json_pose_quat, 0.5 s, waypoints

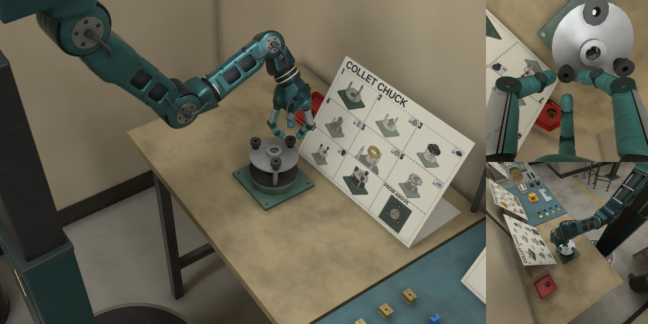R 554 -58 995, 1 0 -100, -33 94 0, 33, tips 0 -25 153, 21 12 152, -21 12 152. Base. Camera -266 -998 2101, 41 58 -70, 81 -59 -1
{"arm": {"position": [0.554, -0.058, 0.995], "rotation": [0.006, -0.168, 0.986, 0.001], "gripper": 0.033, "thumb": [0.000, -0.025, 0.153], "index": [0.021, 0.012, 0.152], "middle": [-0.021, 0.012, 0.152]}, "base": [0.000, 0.000, 0.000]}

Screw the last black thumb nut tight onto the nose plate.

{"arm": {"position": [0.542, -0.057, 1.005], "rotation": [0.004, -0.168, 0.986, 0.001], "gripper": 0.042, "thumb": [0.000, -0.031, 0.153], "index": [0.027, 0.016, 0.153], "middle": [-0.027, 0.015, 0.152]}}
